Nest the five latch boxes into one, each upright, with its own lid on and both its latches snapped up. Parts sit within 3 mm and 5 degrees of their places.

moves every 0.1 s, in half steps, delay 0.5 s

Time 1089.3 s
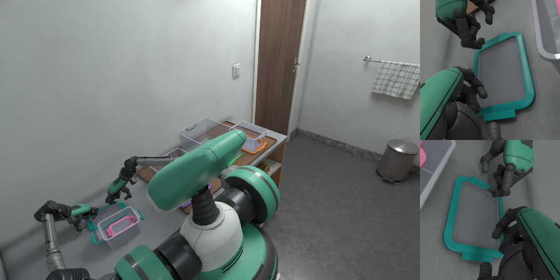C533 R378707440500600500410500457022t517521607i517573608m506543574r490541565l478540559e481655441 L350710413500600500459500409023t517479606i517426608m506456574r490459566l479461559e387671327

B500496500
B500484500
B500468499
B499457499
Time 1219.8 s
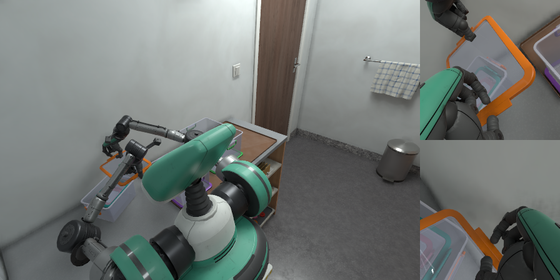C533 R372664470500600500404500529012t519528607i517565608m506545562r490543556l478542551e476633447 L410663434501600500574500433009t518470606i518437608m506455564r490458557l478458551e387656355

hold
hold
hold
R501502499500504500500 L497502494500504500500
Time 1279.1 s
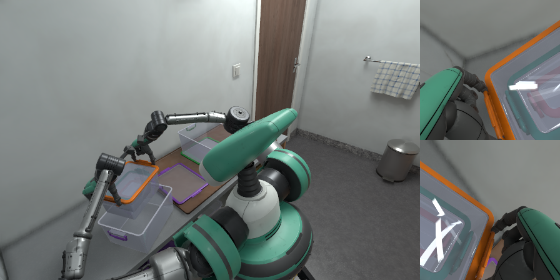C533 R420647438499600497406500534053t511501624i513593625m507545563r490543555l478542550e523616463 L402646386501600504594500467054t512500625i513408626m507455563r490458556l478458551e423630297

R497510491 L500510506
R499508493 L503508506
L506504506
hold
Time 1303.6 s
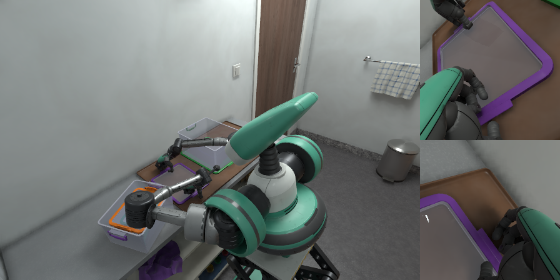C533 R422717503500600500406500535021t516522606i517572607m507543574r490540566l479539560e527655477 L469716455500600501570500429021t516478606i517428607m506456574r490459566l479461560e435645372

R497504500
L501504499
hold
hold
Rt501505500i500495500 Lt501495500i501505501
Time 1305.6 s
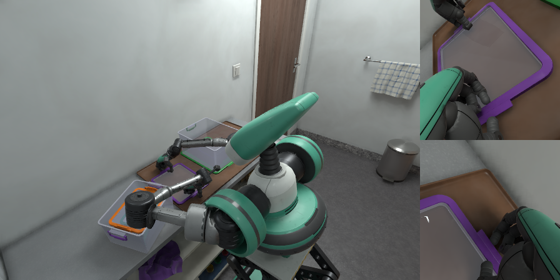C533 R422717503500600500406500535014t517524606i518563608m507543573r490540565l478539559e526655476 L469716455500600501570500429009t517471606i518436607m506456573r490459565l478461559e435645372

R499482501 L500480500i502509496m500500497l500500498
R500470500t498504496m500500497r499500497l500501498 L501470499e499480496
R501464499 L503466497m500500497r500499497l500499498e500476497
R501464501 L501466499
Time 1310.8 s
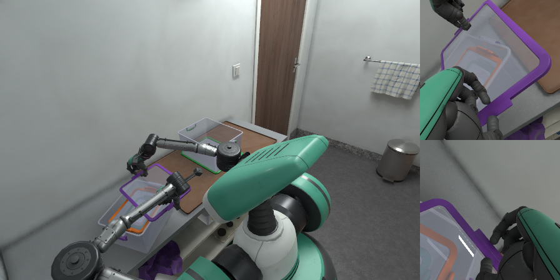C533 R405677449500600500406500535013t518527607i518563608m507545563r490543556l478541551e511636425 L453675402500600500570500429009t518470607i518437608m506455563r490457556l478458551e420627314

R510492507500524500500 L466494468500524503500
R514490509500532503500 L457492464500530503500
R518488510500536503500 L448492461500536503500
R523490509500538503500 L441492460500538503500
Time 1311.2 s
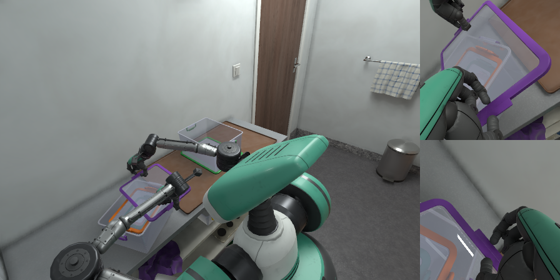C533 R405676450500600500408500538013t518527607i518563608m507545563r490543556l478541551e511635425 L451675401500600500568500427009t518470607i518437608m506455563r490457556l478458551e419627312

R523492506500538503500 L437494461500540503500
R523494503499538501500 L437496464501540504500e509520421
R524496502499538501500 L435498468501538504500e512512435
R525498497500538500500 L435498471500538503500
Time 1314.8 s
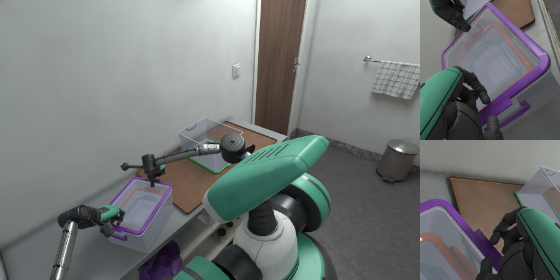C533 R424683444491599504493495600013t518526607i518563608m507545563r490543556l478541551e516628428 L401682382491600504464500407009t518470607i518436608m506455563r490457556l478458551e418642279

L497500497t498496498
hold
hold
Rt498502499i500497499 Lt499498499i501505497
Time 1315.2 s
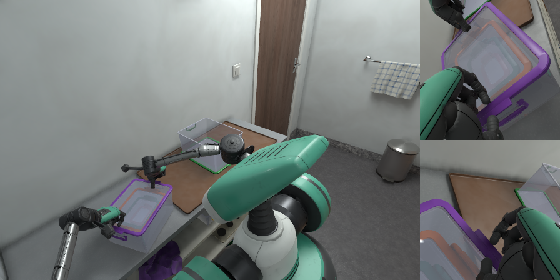C533 R424684444491600503494496600013t518526607i518563608m507545563r490543556l478541551e515629428 L401683382491600504464500407009t518470607i518436608m506455563r490457556l478458551e418642279

Rt499500500i500499500 Lt501500500i500501500
Rt500499500i500501500 Lt500501500i500499500
Rt500498500i500502500 Lt500502500i500498500
Rt500497500i500503500 Lt500503500i500498499
Rt499497500i499504500 Lt500504500i500497500
Rt499494499i499508499m500499504r500500503l500500502 Lt499507501i499493500m500501504r500500503l500501503
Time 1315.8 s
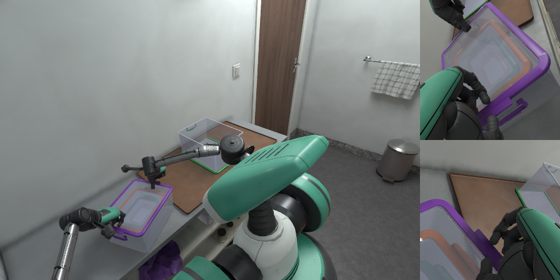C533 R424685444491600503494496600013t518526607i518563608m507545563r490543556l478541551e515629428 L401684382491600504464500407009t518470607i518436608m506455563r490457556l478458551e418642279

Rt499498499m500499506r500499504l500499503 Lt499506500i499494500m500502507r500501504
Rr500498507l501498506 Lm500501509r500502507l501502506
Rt500502500i500501500m500500506 Lt499501499i500499500l500501504
R501496499m500500506r500500504l500500503 L500496500m500499504r500499504l500500503
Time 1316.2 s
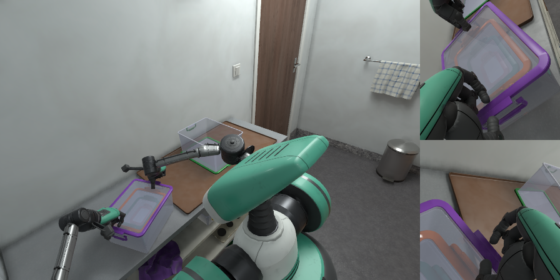C533 R424685445491600503494496600017t518523607i518565608m507545563r490543556l478541551e516629428 L401684381491600504464500407013t518472607i518434607m506455563r490457556l478458551e418642279

R501490499t500501500r500500502l500500502 L500490500m500500502r500500502l500500502
R500480500r500500502l500500502 L500480500m500500502r500500502
R500472500 L501472499r500501502
R501466499r500500502 L503466500l501500501
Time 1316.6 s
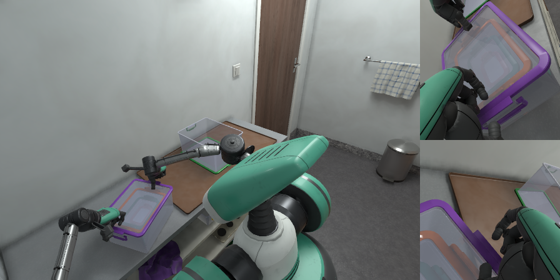C533 R424685445491600503494496600023t517520606i517572607m507544568r490541561l479540555e516629428 L401684381491600504464500407021t517479607i517428608m506457571r490459561l478460555e418642279

R501466499l500499501 L501464501e500484503
R501470501 L500470500
R500476500 L500476500l500501501
R500484500e501488496 L500486500
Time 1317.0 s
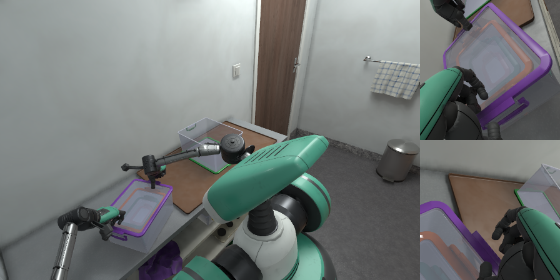C533 R424682445491600503494496600021t517522606i517572607m507544574r490541565l478540558e516628428 L400681381491600504464500407021t516479606i517428608m506457574r490459565l478460558e418642279

hold
hold
hold
hold
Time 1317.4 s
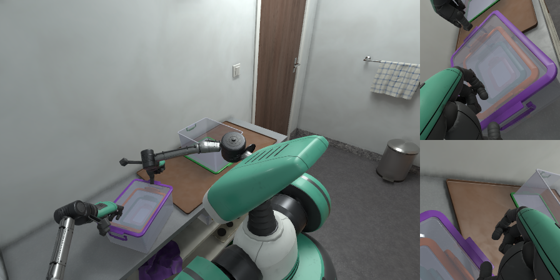C533 R424675445491600503494496600021t517522606i517572607m507544574r490541566l478539560e516625427 L401674381491600504464500407022t516479606i517428608m506457574r490459566l479460559e418639280

Lt500500501i499499502
Lt501505508i498493510
Lt502516516i498480516
Lt501527516i499473514
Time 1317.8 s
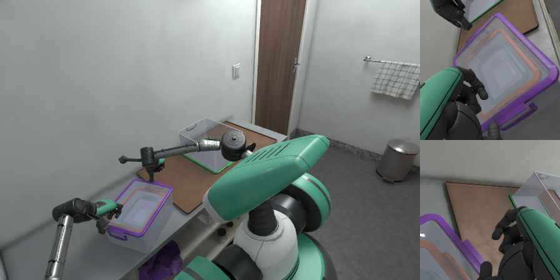C533 R425674445491600503494496600021t517522606i517572607m507544574r490541566l478539560e516624427 L401673381491600504464500407022t516479606i517428608m506457574r490460566l478461559e418639280

Lt499528509i501479507
Li501489500
Lt498508499i501495499
Lt498503499
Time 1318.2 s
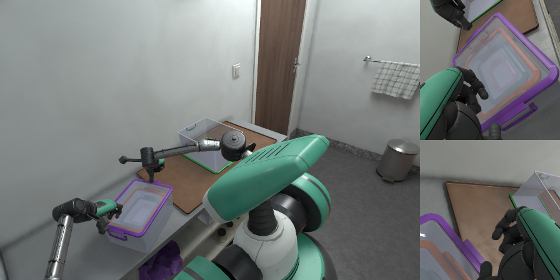C533 R424674445491600503494496600021t517522606i517572607m507544574r490541566l478539560e516624427 L401673381491600504464500407031t517484614i515419618m506457574r490460566l478461559e418639280

hold
Rt500499501i499501502
Rt501495509i498508511
Rt501484516i498520517
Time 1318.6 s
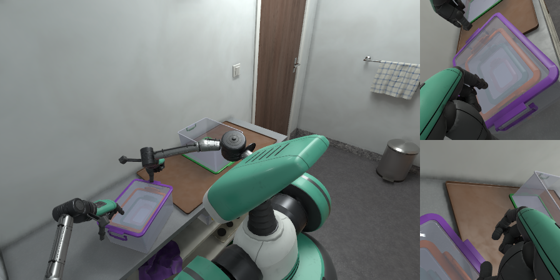C533 R424674445491600503494496600021t517522606i517572607m507544574r490541566l478539560e516624427 L400673381491600504464500407068t516511623i515399625m506457574r490460566l478461559e418639280

Rt501473516i499527514
Rt498472508i501521506
Rt499482502i501512500
Rt498491499i501506499
Ri500503499
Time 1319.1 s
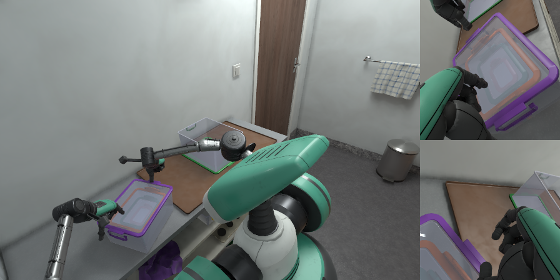C533 R424674445491600503494496600027t517519611i515577615m507544574r490541566l478539560e516624427 L400673381491600504464500407071t515513623i516396624m506457574r490460566l478461559e418639280

hold
Le499512501
Le499522501
Le497530506
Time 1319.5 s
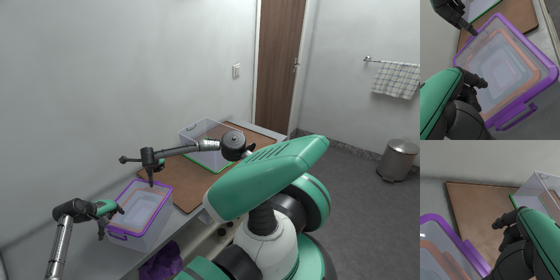C533 R424674445491600503494496600070t516489623i515604624m507544574r490541566l478539560e516624427 L400673381491600504464500407071t515513623i516396624m506457574r490460566l478461559e418639280

L501498501e497532508
Le499538507
Le498536513
L501500499e500538511
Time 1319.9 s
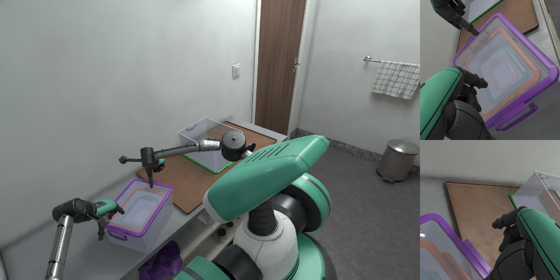C533 R424674445491600503494496600071t515488623i515603625m507544574r490541566l478539560e516625427 L401673381491600504464500407071t515513623i516396624m506457574r490460566l478461559e418641280

Le500538514
Le501540516
Le503542520
Le504544521
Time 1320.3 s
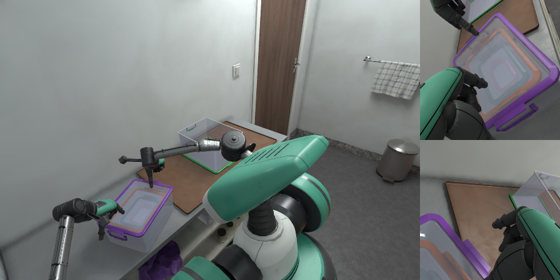C533 R424674445491600503494496600071t515488623i515603625m507544574r490541566l478539560e516624427 L401673381491600504464500407071t515513623i516396624m506457574r490460566l478461559e418648282

hold
Le501514510
hold
hold
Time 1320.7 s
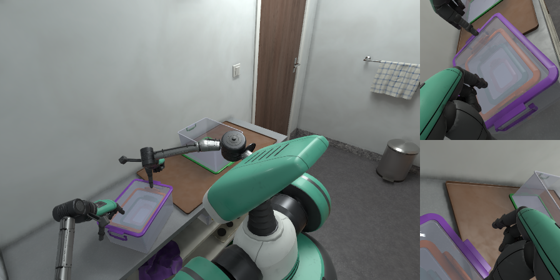C533 R424674445491600503494496600071t515488623i515603625m507544574r490541566l478539560e516624427 L400673381491600504464500407071t515513623i516396624m506457574r490460566l478461559e418657285

hold
hold
hold
hold
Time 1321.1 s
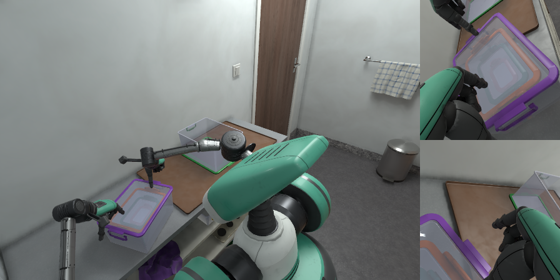C533 R424674445491600503494496600071t515488623i515603625m507544574r490541566l478539560e516624427 L400673381491600504464500407071t515513623i516396624m506457574r490460566l478461559e418661287

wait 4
R500498500500496500500t500503501i500499500 L501498499500496497500t500497501i499501500
R500498500499494501500 L501498499501492496500t500496501i499504501
R501496501499490504500 L500496497503486494500t500498501i500501500
R503494503499486504500i500503499 L499494496504478493500t500496501i500501500
R503494503496482504500 L497492494504472490500t499500500i500495499
R504494504494478506500 L497494494506468489500t500499500
R503494506494474506500 L497494494504466487500t500501500
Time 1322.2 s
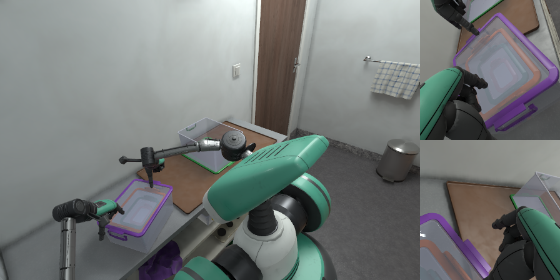C533 R424674445491600503491496600067t516489624i515599626m507544574r490541566l478539560e517624428 L401673381492600504467501406067t515511624i515400625m506457574r490460566l478461559e419661287

R503492506494472506500 L499492493504464487500
R503494506493472507500 L499494493506464489500
R503496506493472507500e534502523 L499496493506464489500
R503496506493472507500 L497498494504466487500
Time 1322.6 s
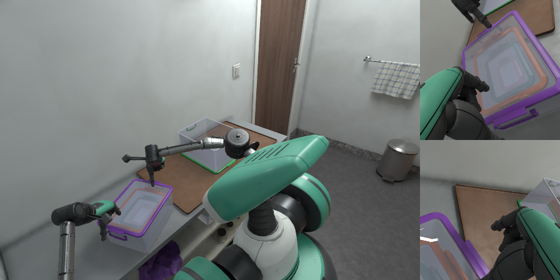C533 R425673445488599499479498598066t516490624i515599626m507544574r490541566l478539560e522624432 L400672380498600506486506401065t515508624i515401626m506457574r490460566l478461559e419661282

R501496504494474508500 L497498494504466487500
R501500504494474508500 L497498491506464489500
R503500506493472507500 L499498493506464489500
R503500506493472507500 L499498493506466489500
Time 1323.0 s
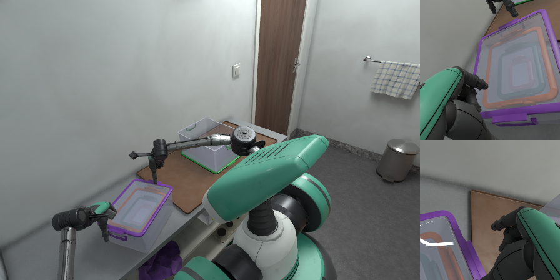C533 R425672446484598491459501591066t516490624i515599626m507544574r490541566l478539560e529625437 L400671379505599511513510401067t515509624i515399625m506457574r490460566l478461559e421660277

R501500507493472507500 L499500493504466487500
R501500507493472507500 L499502493506466486500
R503504506493472507500 L499502493504466487500
R501504504493474507500 L499504493504464487500
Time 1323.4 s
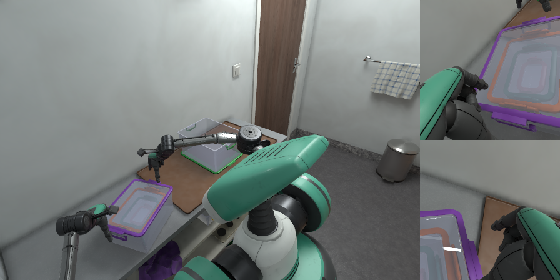C533 R425672447482597483442503581066t516490624i515599626m507544574r490541566l478539560e535628441 L400671378510598517539512409067t515509624i515399625m506457574r490460566l478461559e422659272

R501506507494474506500 L499506493506464489500
R501508507496472507500e508518506 L500508492506464489500
R501510504494472508500 L500510492504466487500
R501510504493474507500 L499514493504466487500
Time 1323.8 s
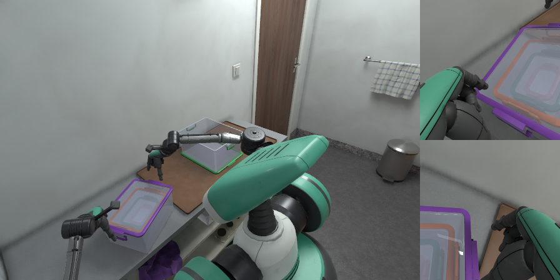C533 R425672448481595475426503567066t516490624i515599626m507544574r490541566l478539560e539632444 L399671377514596524562510422067t515509624i515399625m506457574r490460566l478461559e424657268

R501510504494476506500 L499514493504466487500e503494492
R500508503496480504500 L499512493504470490500
R501506501496484504500 L500508494503474492500
R501504501497488503500 L500506497501482493500
